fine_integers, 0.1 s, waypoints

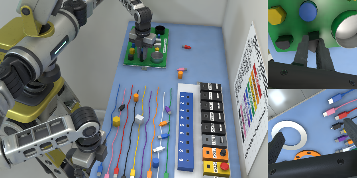R 380 -315 982, 0 0 -100, 0 100 0, 110. L 292 346 895, 0 0 -100, 100 -10 0, 15. Base. Camera 680 -759 1800, -26 68 -69, 93 36 0
38037,-31520,98165,14,-31415,1,11000,29179,34559,89455,23266,21089,-68,1492,0,0,0

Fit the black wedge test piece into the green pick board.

38036,-31608,98155,12,-31415,0,11000,29191,34568,88620,23277,21158,-57,0,-3,2,4
